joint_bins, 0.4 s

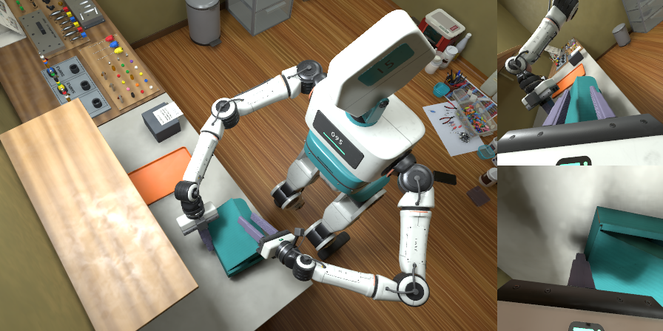R joints 78 18 -84 53 -76 66 -55, 617 -32 846, 6 50 -86, -99 11 0, 0. L joints 64 47 -79 101 -48 34 -102, 470 -11 938, 9 -93 -35, -84 12 -53, 49. Torso joints 333. Base. Camera 752 282 2120, -31 -34 -89, -80 60 4

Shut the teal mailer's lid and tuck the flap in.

128 128 128 128 128 128 128 1 123 119 132 111 131 135 119 98 128 128 128 128
